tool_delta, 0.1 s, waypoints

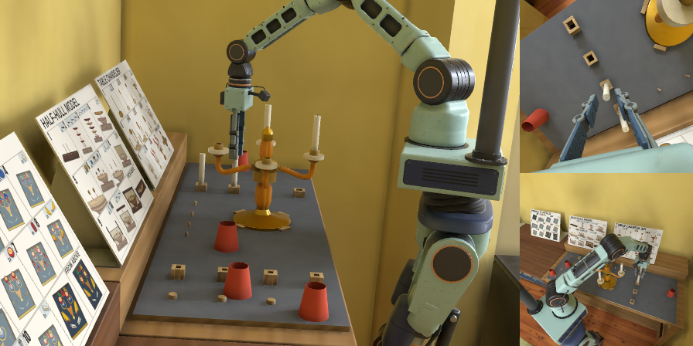R -38 478 2049, 0 100 0, -24 0 -97, 39. Base. Camera 1418, 2 26 97, 100 -6 0

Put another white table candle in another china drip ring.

R499500523500500500500 B499500500
